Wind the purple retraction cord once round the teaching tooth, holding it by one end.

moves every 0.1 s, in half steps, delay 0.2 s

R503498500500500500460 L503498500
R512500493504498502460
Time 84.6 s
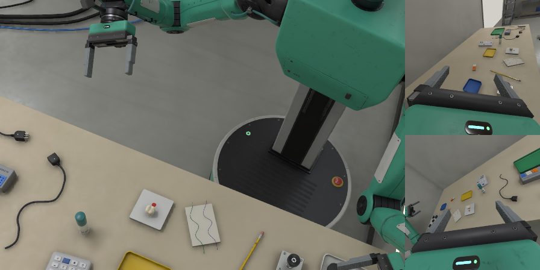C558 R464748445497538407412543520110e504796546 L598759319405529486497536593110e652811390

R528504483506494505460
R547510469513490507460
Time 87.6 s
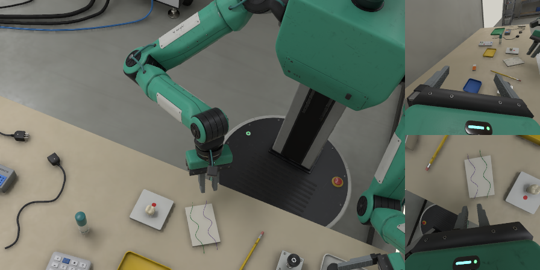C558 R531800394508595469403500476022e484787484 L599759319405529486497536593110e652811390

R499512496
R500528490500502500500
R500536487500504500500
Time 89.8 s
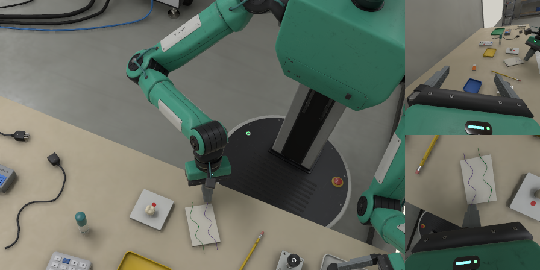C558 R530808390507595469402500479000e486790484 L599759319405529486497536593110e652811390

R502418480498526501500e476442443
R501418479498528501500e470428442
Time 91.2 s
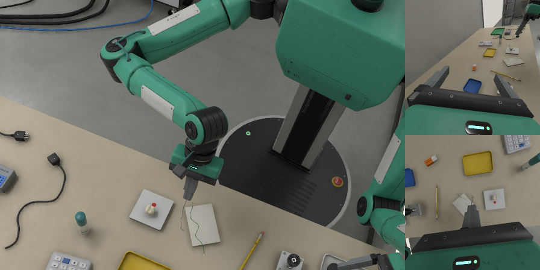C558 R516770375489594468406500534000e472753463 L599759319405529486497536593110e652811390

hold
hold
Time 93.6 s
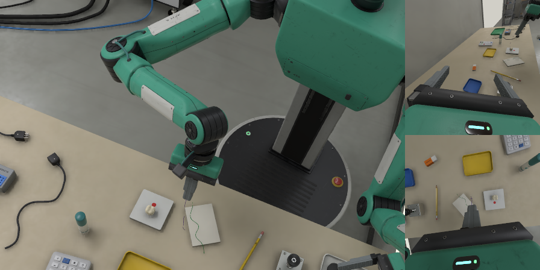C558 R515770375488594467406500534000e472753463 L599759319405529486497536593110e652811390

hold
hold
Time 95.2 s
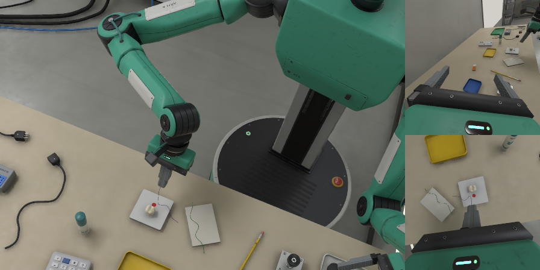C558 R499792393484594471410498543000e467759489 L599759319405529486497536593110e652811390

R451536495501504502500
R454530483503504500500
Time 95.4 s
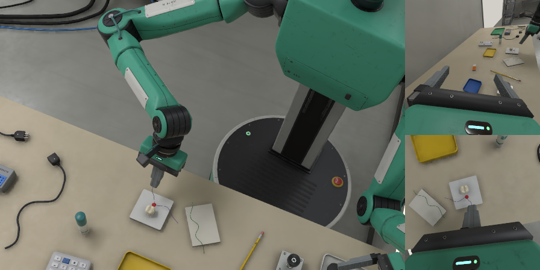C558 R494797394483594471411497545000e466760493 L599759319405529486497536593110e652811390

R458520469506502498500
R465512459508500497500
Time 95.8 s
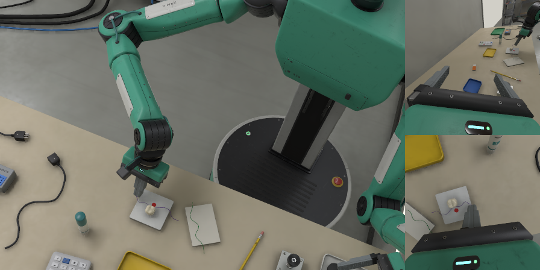C558 R484803390483595474411497546000e467761493 L599759319405529486497536593110e652811390

R508496445509496493500
R521494446508496494500
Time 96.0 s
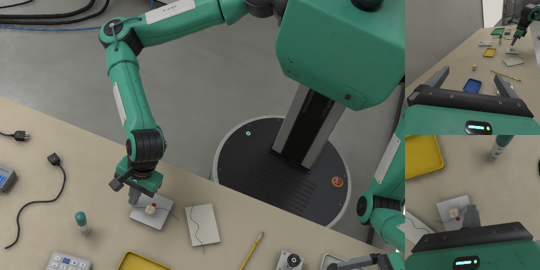C558 R481803383486597479411497546000e468761487 L598759319405529486497536593110e652811390

R533494451506496495500
R544498458505494496500
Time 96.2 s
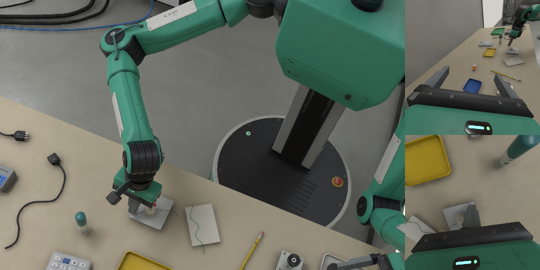C558 R483803377489598482410498544000e470762479 L599759319405529486497536593110e652811390

R552500469502494499500
R558502480496494501500
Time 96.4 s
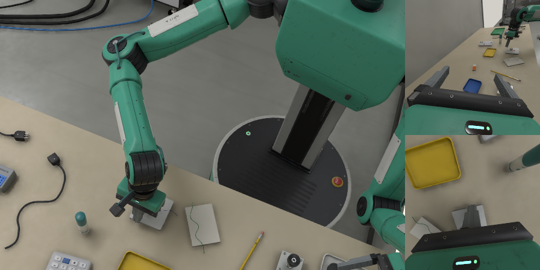C558 R486803372492598485410499543000e472762472 L599759319405529486497536593110e652811390

R558504496492494503500
R557506511491496502500
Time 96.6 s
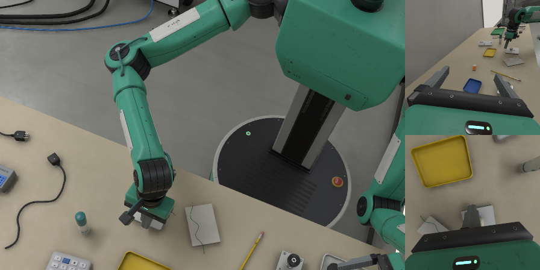C558 R491803369492599485409499541000e474762467 L599759319405529486497536593110e652811390

R551506529488498504500
R539504540485498507500
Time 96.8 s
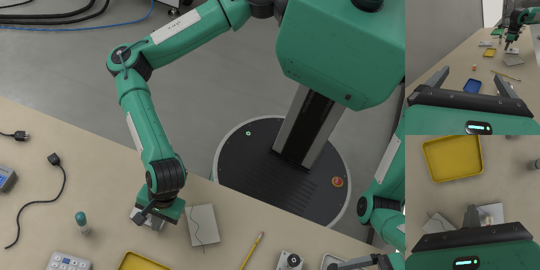C558 R499804369491598482408499539000e475764466 L599759319405529486497536593110e652811390

R525502552486498505500
R509498557488500504500
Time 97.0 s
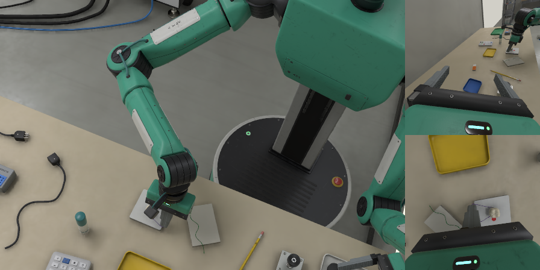C558 R504805372489597477408499538000e475766469 L599759319405529486497536593110e652811390

R492498555492504503500
R479498552497506502500
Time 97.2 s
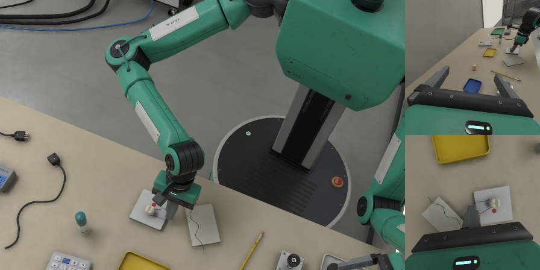C558 R506805378487595472407499538000e473767475 L599759319405529486497536593110e652811390

R472500542
R466502534501504502500
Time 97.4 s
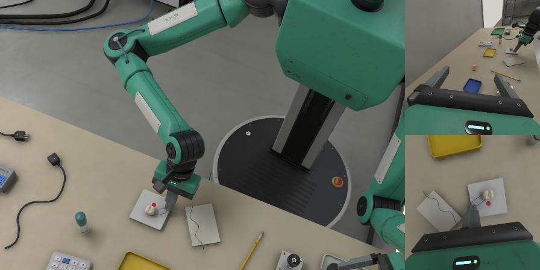C558 R504805384486594469408499539000e471767481 L599759319405529486497536593110e652811390

R463504524501506502500
R463504514501506502500
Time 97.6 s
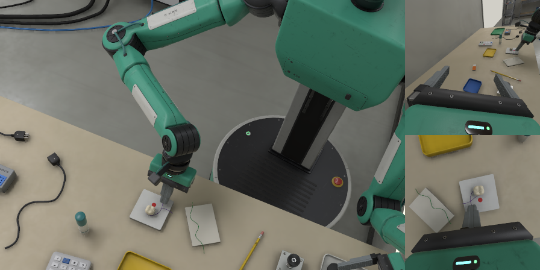C558 R502805387485594469409499540000e470766487 L599759319405529486497536593110e652811390

R468504507501504502500
R472502504
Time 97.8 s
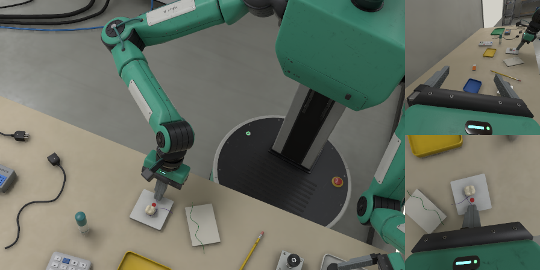C558 R497806390484594470410498543000e469765490 L599759319405529486497536593110e652811390

R486500501
R496500501500502500500
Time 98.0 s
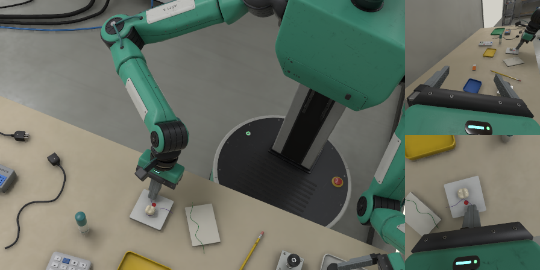C558 R493807391483594471410497544000e468764492 L599759319405529486497536593110e652811390

hold
hold
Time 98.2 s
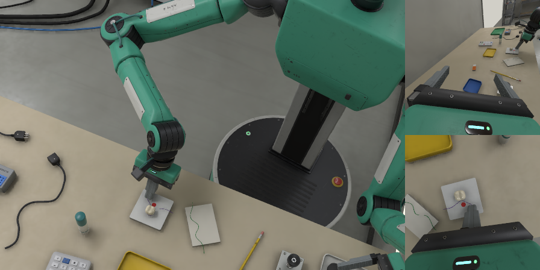C558 R492807391483594471410497544000e468764493 L599759319405529486497536593110e652811390

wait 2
R504498502
R506498501
hold
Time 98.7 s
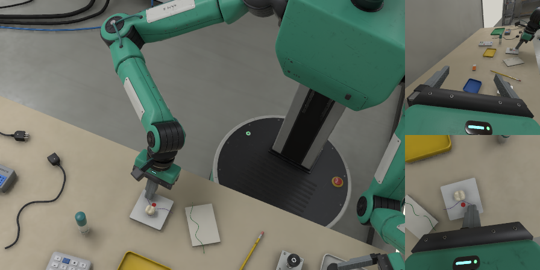C558 R492807391483594471411497545000e468764493 L599759319405529486497536593110e652811390

hold
hold
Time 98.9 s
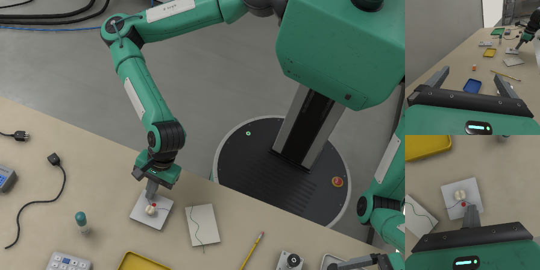C558 R492807391483594471411497545000e468764493 L599759319405529486497536593110e652811390

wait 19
R501498502498500501522
hold
hold
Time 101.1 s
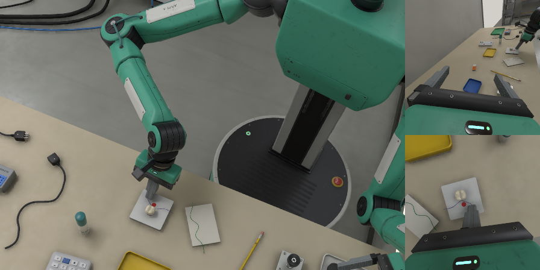C558 R492807391483594471411497545000e468764493 L599759319405529486497536593110e652811390

hold
R501496502
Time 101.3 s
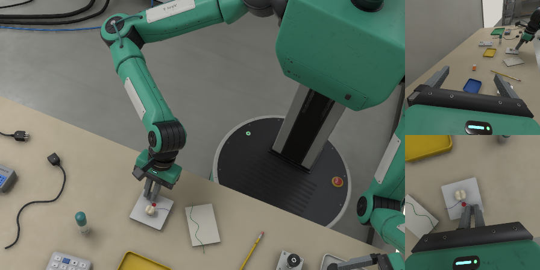C558 R492807391482594471411497545020e468764493 L599759319405529486497536593110e652811390

R501482504
R501466507
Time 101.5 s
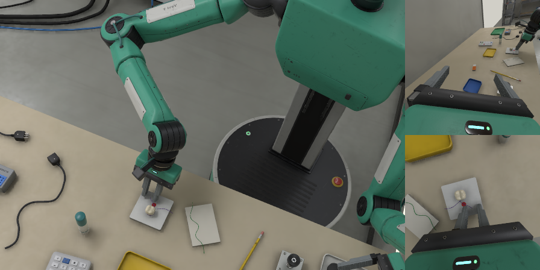C558 R492807391482594471411497545022e468764493 L599759319405529486497536593110e652811390

R499446511501502502500
R497430515e489468499
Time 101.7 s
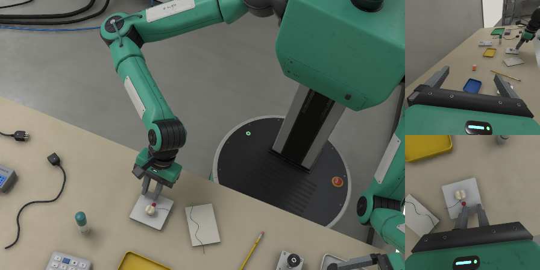C558 R492805391482594470411497545022e468764493 L599759319405529486497536593110e652811390

R488418517500504500500e487460503
R478416517500504500500
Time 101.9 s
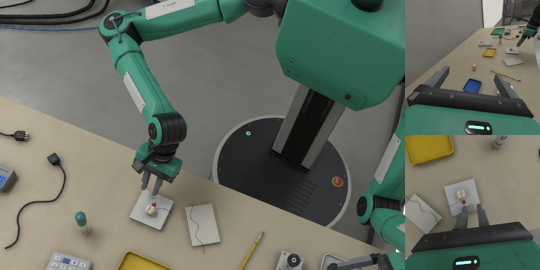C558 R492800392482594471411497545022e467762493 L599759319405529486497536593110e652811390

R474422515
R474432512503502500500
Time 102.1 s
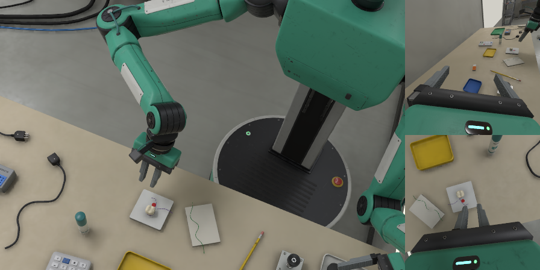C558 R490789394481594471412496547022e465757494 L599759319405529486497536593110e652811390

R479448509
R485466507500502500500
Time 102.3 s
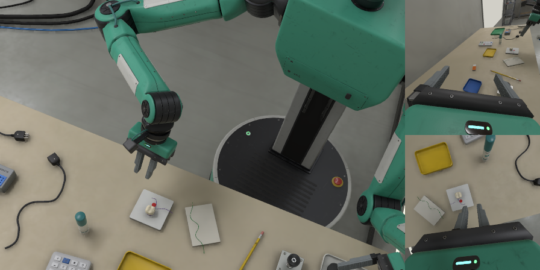C558 R488783396481594471412496547022e464753495 L599759319405529486497536593110e652811390

R494482505
hold
